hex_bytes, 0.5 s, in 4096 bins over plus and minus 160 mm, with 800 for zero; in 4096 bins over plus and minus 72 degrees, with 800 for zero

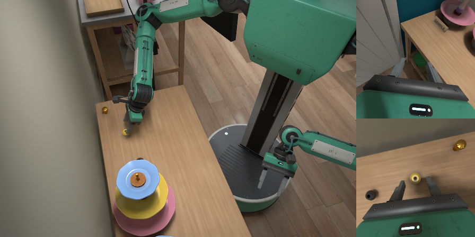R -225 987 721, -41 91 -9, -27 -2 96, 59. L 339 931 394, -30 70 -65, -91 1 42, 59. Base. Camera 1051, 0 79 61, 100 -1 0

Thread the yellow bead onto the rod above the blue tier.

7EF7E887180080080076A80080080080080080075D800800800
